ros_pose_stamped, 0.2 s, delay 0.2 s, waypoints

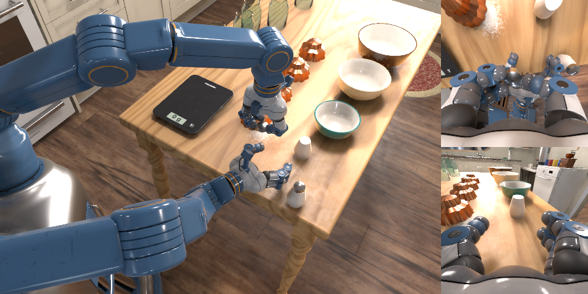R 648 95 819, 88 46 -10, 47 -88 0, 74, tips 0 -49 116, 15 47 118, -15 47 118. L 633 139 912, 2 2 -100, 59 -80 0, 19, tips 0 21 108, 16 -20 109, -15 -19 110. Camera 426 -432 1564, 11 62 -78, 98 -18 -1
right_pose: {position: {x: 0.6485, y: 0.0952, z: 0.8187}, orientation: {x: -0.721, y: -0.178, z: -0.650, w: 0.161}}
right_gripper: {position: 0.0738}
right_thumb: {thumb_x: 0.0000, thumb_y: -0.0489, thumb_z: 0.1163}
right_index: {index_x: 0.0153, index_y: 0.0474, index_z: 0.1175}
right_middle: {middle_x: -0.0153, middle_y: 0.0474, middle_z: 0.1175}
left_pose: {position: {x: 0.6325, y: 0.1395, z: 0.9122}, orientation: {x: -0.950, y: -0.313, z: -0.012, w: 0.005}}
left_gripper: {position: 0.0187}
left_thumb: {thumb_x: 0.0000, thumb_y: 0.0214, thumb_z: 0.1078}
left_index: {index_x: 0.0159, index_y: -0.0203, index_z: 0.1095}
left_middle: {middle_x: -0.0154, middle_y: -0.0194, middle_z: 0.1096}

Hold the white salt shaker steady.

right_pose: {position: {x: 0.7032, y: 0.1158, z: 0.8003}, orientation: {x: -0.722, y: -0.179, z: -0.649, w: 0.161}}
right_gripper: {position: 0.0743}
right_thumb: {thumb_x: 0.0000, thumb_y: -0.0492, thumb_z: 0.1163}
right_index: {index_x: 0.0153, index_y: 0.0480, index_z: 0.1175}
right_middle: {middle_x: -0.0153, middle_y: 0.0480, middle_z: 0.1175}
left_pose: {position: {x: 0.6286, y: 0.1443, z: 0.9303}, orientation: {x: -0.928, y: -0.372, z: -0.010, w: 0.004}}
left_gripper: {position: 0.0036}
left_thumb: {thumb_x: 0.0000, thumb_y: 0.0189, thumb_z: 0.1059}
left_index: {index_x: 0.0129, index_y: -0.0173, index_z: 0.1075}
left_middle: {middle_x: -0.0142, middle_y: -0.0177, middle_z: 0.1087}
